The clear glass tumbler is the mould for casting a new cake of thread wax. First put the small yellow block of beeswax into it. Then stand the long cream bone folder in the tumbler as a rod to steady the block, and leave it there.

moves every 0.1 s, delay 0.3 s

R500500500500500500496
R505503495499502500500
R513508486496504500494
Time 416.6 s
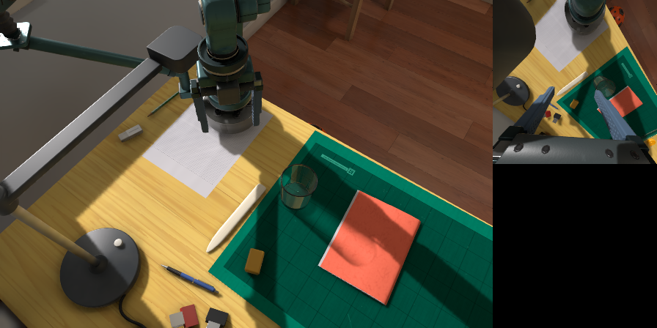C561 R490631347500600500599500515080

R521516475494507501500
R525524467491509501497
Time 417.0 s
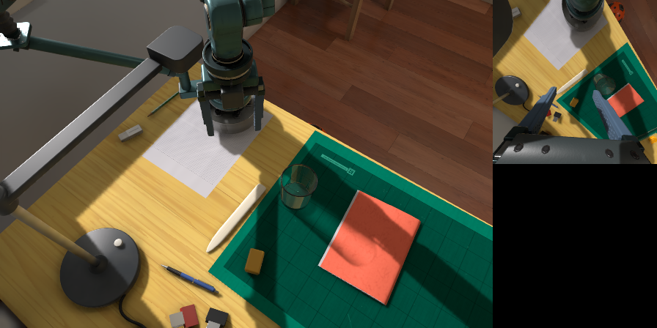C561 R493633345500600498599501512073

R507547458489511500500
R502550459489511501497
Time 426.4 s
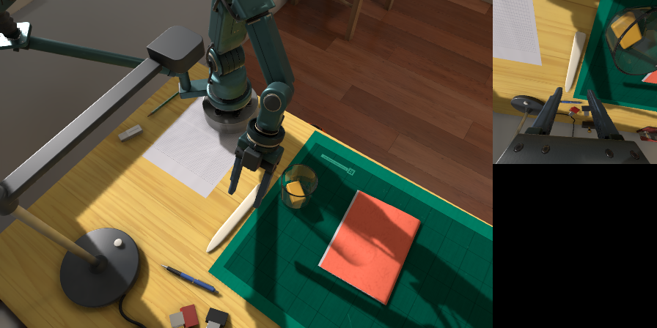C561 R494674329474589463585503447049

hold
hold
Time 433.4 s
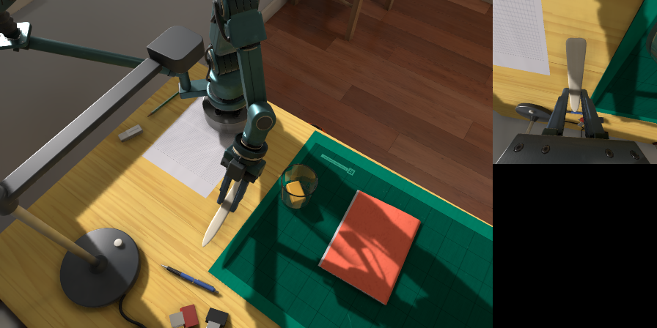C561 R485685331467587464585511449023

R497482511513483510500
R499481510513483511500
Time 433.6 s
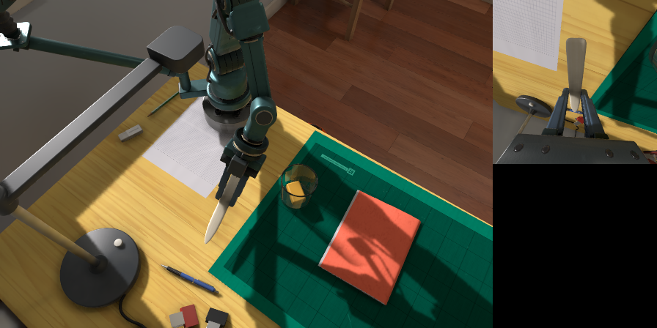C561 R484682333465587467589520459023

R501480509513483511500
R502479508513483511500
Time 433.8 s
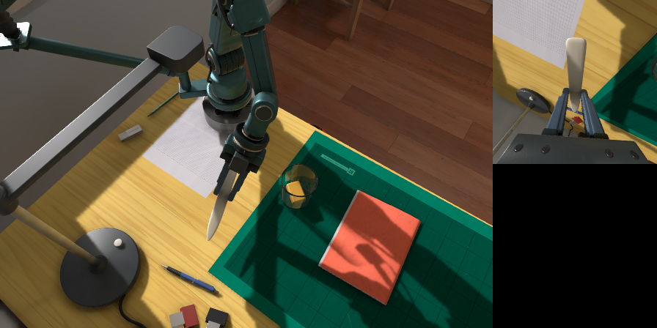C561 R483679335463588469591528470023

R502478507513483511500
R503478507513483511500
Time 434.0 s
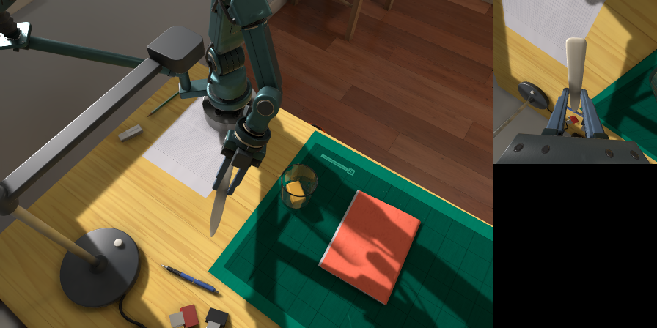C561 R483676337460587472591536482023

R503478506513483511500
R503477506513483510500
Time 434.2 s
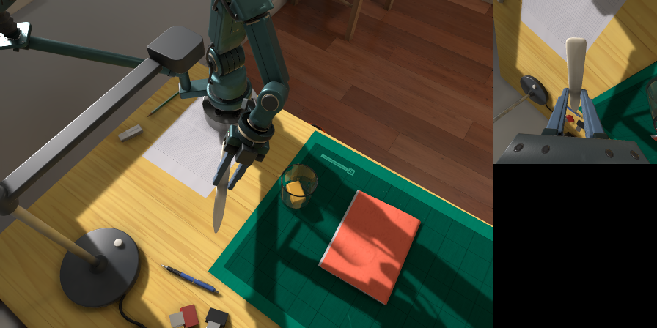C561 R484672338457586474590543494023

R504477506513483510500
R506478505513483510500
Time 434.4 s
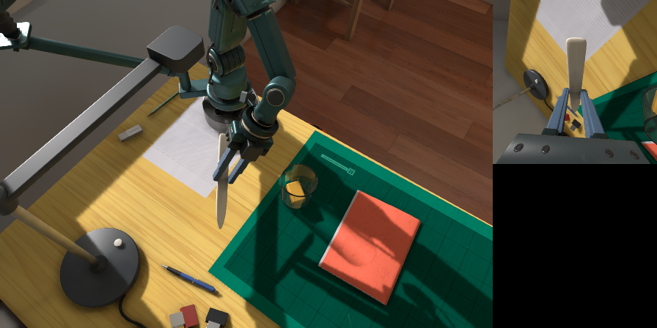C561 R484668340453585476587549506023

R507480503512483511500
R509481502512483511500
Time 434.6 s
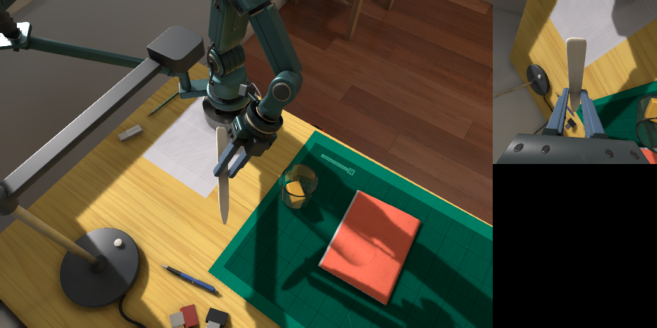C561 R485664341451584478582554519023

R510481502512483511500
R511481501513483510500
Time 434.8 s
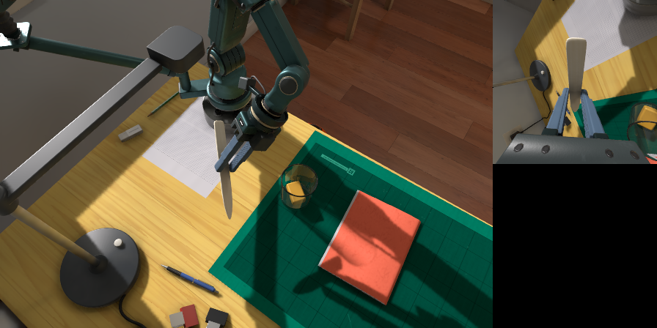C561 R486660342447582478576557531023

R511481501513483510500
R511481500513483511500
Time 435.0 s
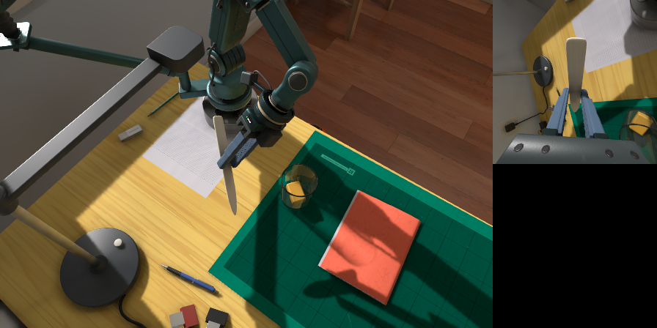C561 R487657342444580479568559543023

R511482500512483511500
R513484499512483511500
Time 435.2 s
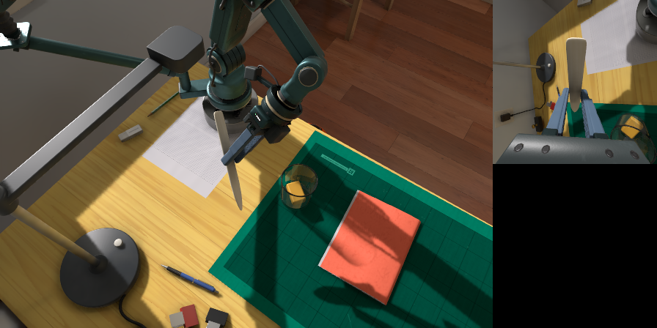C561 R489654342441578479560560554023

R514486499512483510500
R515488498512484510500
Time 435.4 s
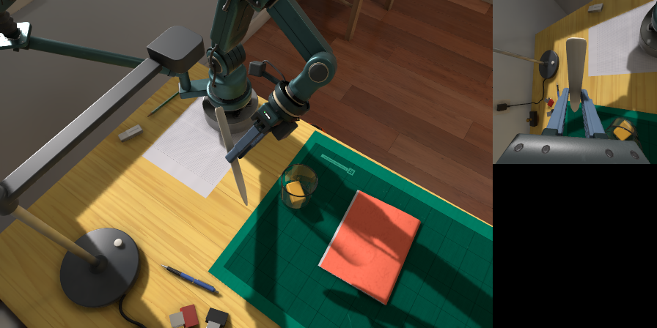C561 R491651342438576478550559564023

R516490497512484510500
R517490496513483511500
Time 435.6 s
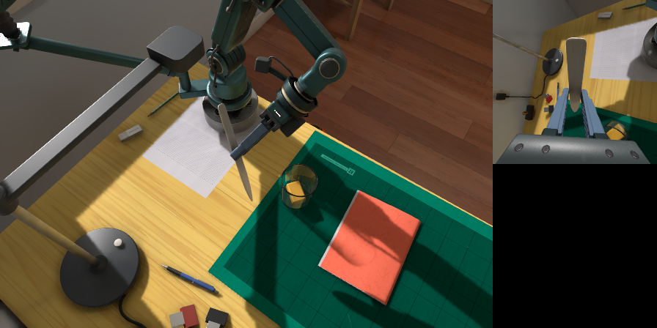C561 R493648342435573477539557572023

R517491496513483511500
R517491496513483510500
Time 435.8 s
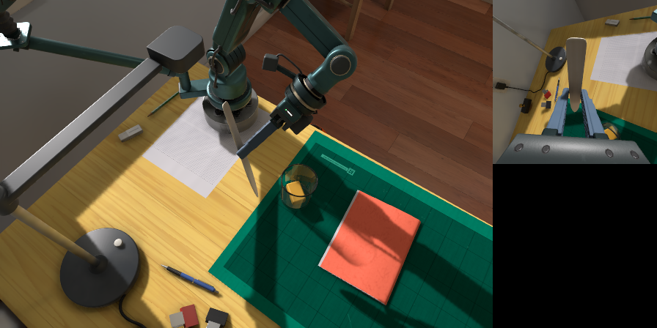C561 R496646342433570476528554580023

R517492495512483510500
R518493495512483510500
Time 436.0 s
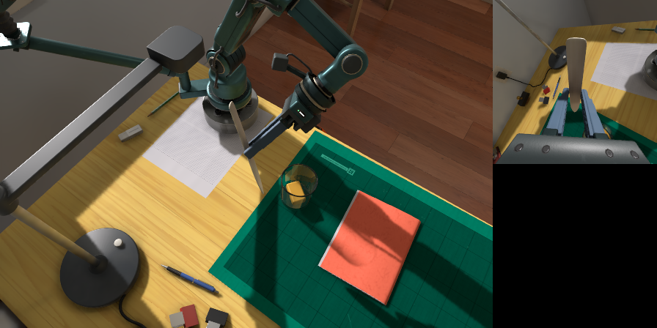C561 R499644342431568474516549586023

R519494495512483511500
R519496494512483511500
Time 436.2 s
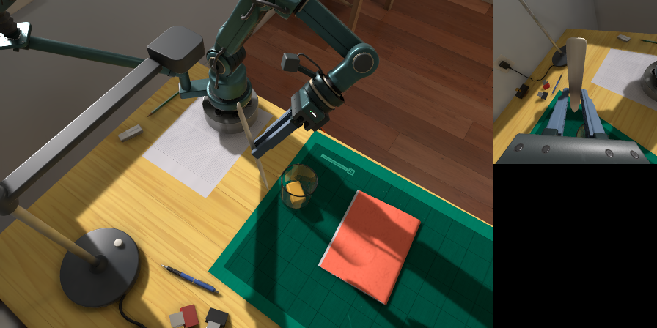C561 R502643341430565472504543590023

R519498494512483510500
R519499493512483510500
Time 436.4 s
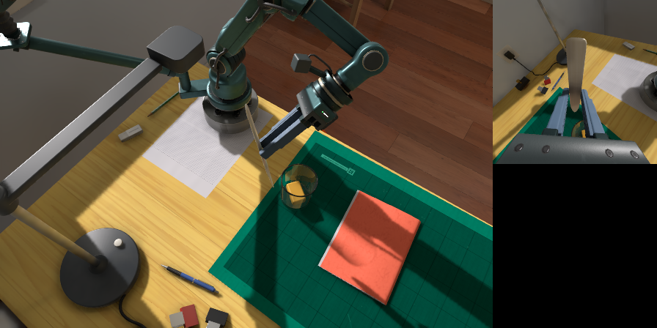C561 R505641340429563469492536593023

R520500494513483510500
R520500494513483510500
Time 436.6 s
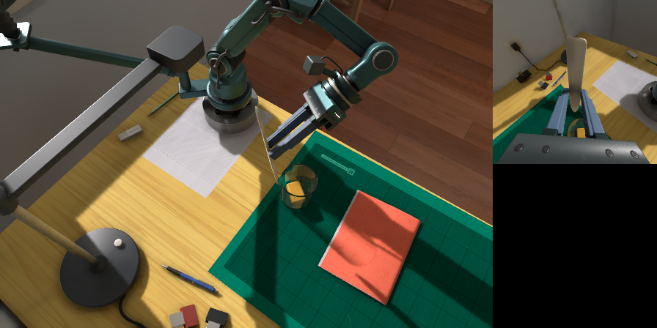C561 R509641339428560466480529594023

R519500494512485510500
R516500494510487508500
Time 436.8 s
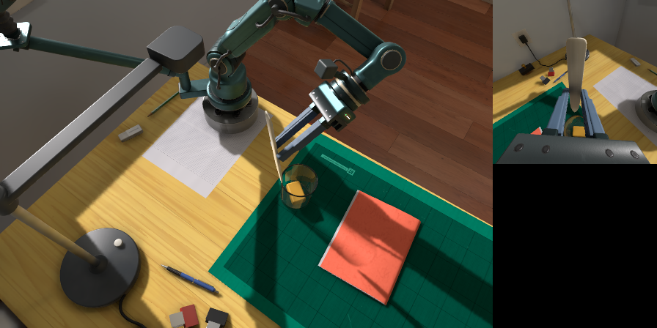C561 R512640338427558463469520593023

R512500496507490506500
R507499498
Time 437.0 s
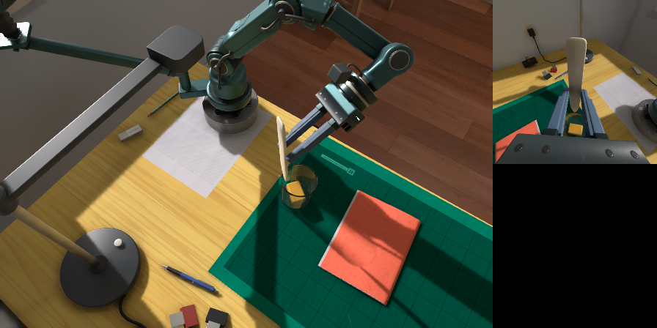C561 R515640337428556460459511590023

R503500499502497502500
R501500499
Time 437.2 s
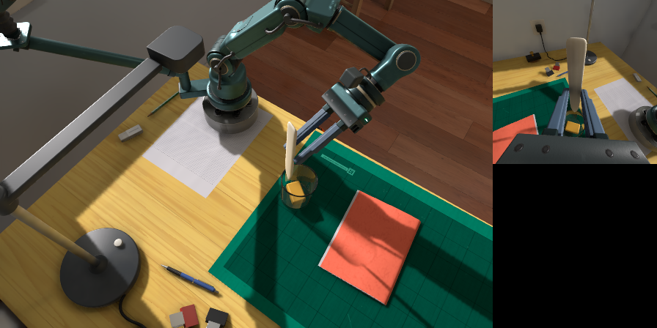C561 R518641337428555458452503588023

hold
hold
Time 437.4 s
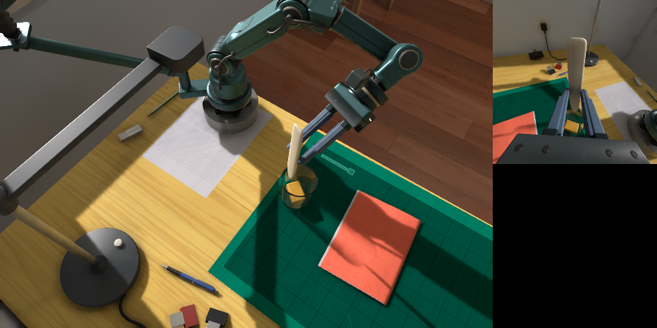C561 R519640336428555457449501586023

hold
R500504500498501499500
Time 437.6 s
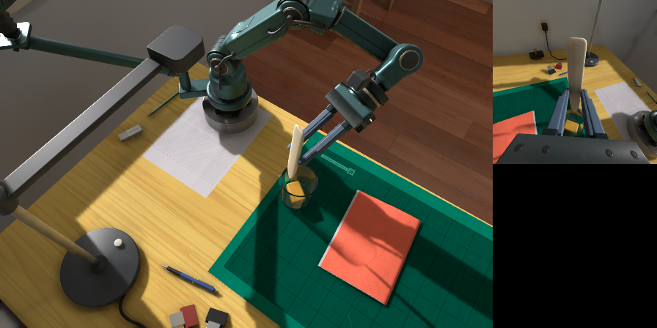C561 R520640336428554457448500586023

R500509500496502498500
R500519500495502498500
R499528500496502498500
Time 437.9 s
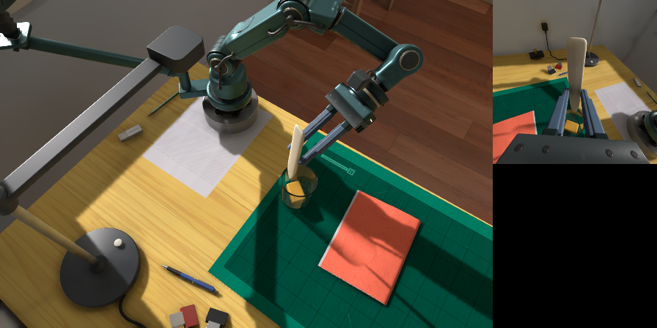C561 R520640336428554457448500586023

R498535500
R498538499
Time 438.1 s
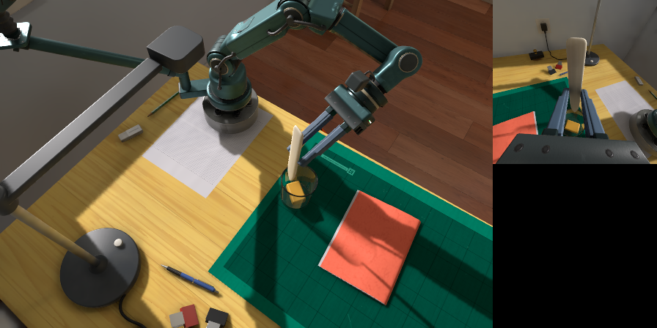C561 R520642336428554456449503586023

R498535499500500498500
R498530499501500497500
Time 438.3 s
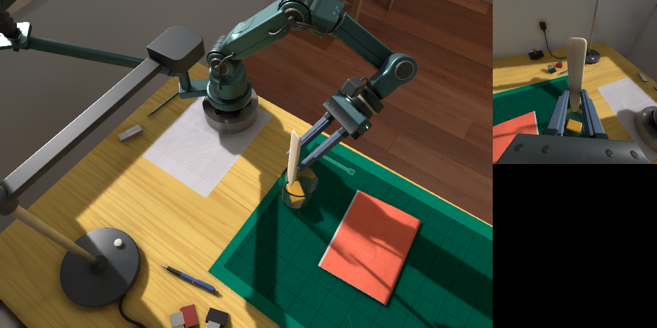C561 R519647336428554456450505587023

R497525499503500495500
R497520498504500493500
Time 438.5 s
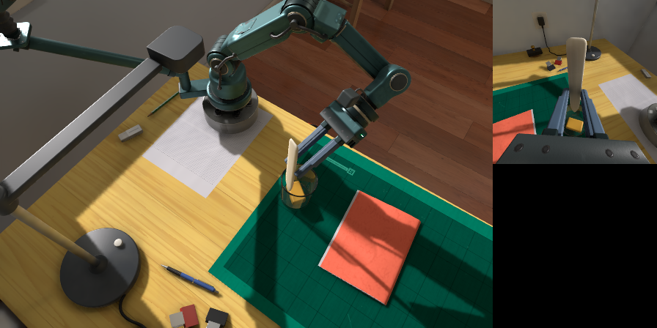C561 R519654336428554456451506587023

R497515498505500492500
R498510499504500493500
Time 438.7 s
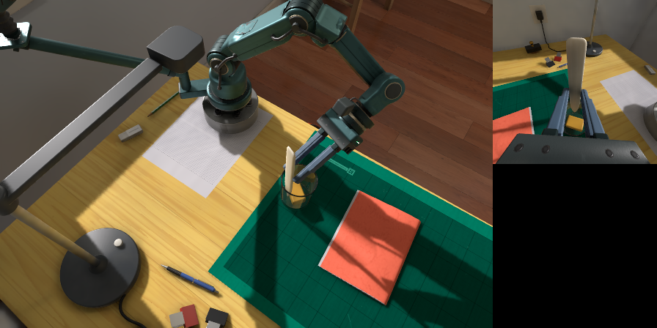C561 R519659336429555456451506587023

hold
R500502500501500498500
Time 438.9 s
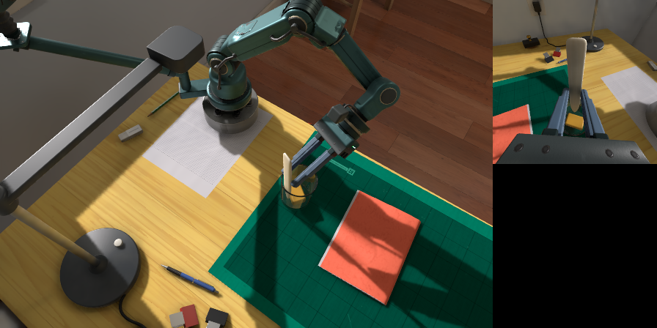C561 R518663335432559458451506587023

hold
hold
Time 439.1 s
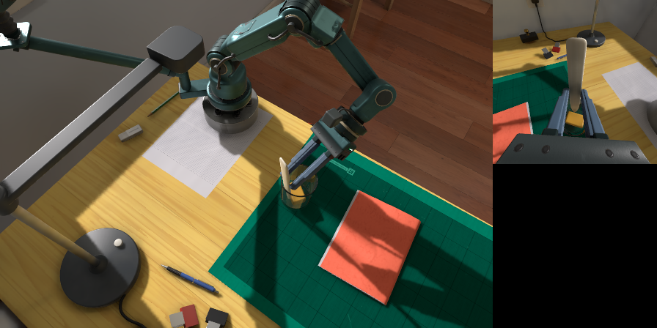C561 R518664335434563459451505587023

R500500500500500500527
hold
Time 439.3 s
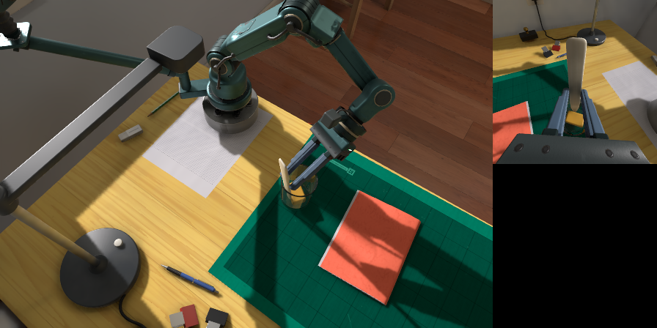C561 R518665335435564459451505587023

hold
hold
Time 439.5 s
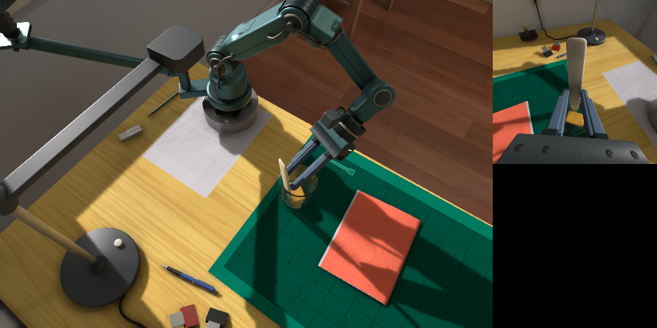C561 R518665335435564460451506587025

R501499500
R504496502
